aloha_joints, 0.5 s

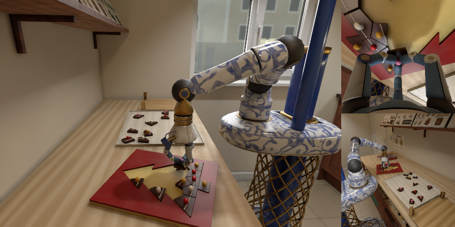R joints -80 63 -66 96 62 66 67, 444 307 53, -1 0 -100, 32 -95 0, 10, tips 0 -13 132, 11 7 132, -11 6 132. Torso joints 580. Base. Camera 525 908 435, -6 -95 -32, -100 6 2
[-1.402, 1.092, -1.147, 1.680, 1.089, 1.159, 1.176, 0.07, 0.000, -0.013, 0.132, 0.011, 0.007, 0.132, -0.011, 0.006, 0.132, 0.580, 0.000, 0.000, 0.000]

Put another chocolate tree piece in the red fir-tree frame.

[-1.403, 1.093, -1.141, 1.690, 1.104, 1.140, 1.174, 0.00, 0.000, -0.010, 0.130, 0.007, 0.004, 0.129, -0.007, 0.004, 0.129, 0.580, 0.000, 0.000, 0.000]
